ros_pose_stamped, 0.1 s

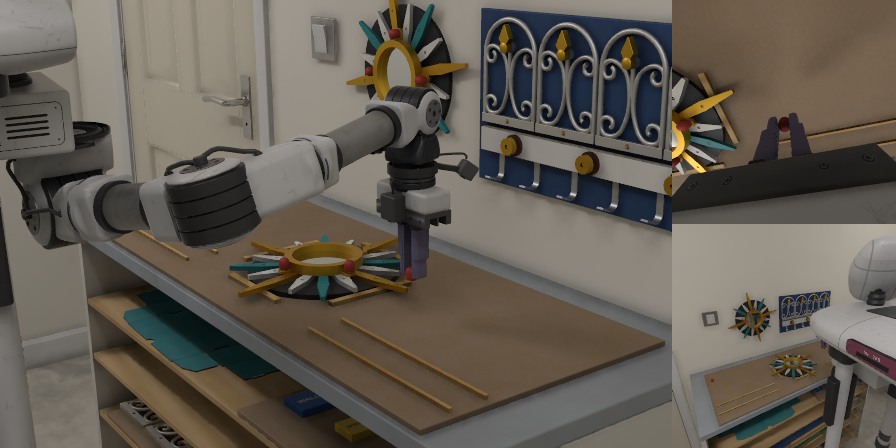R 673 -199 90, 1 0 -100, 15 -99 0, 15. Base. Camera 9 -1401 569, 40 87 -29, 91 -42 -3
pose: {position: {x: 0.6733, y: -0.1989, z: 0.0905}, orientation: {x: -0.997, y: -0.074, z: -0.003, w: 0.000}}
gripper: {position: 0.0155}
base: {forward: 0.0000, left: 0.0000, turn_left: 0.000}

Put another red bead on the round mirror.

pose: {position: {x: 0.6842, y: -0.1411, z: 0.0965}, orientation: {x: -0.997, y: -0.074, z: -0.003, w: 0.003}}
gripper: {position: 0.0004}
base: {forward: 0.0001, left: -0.0001, turn_left: -0.001}
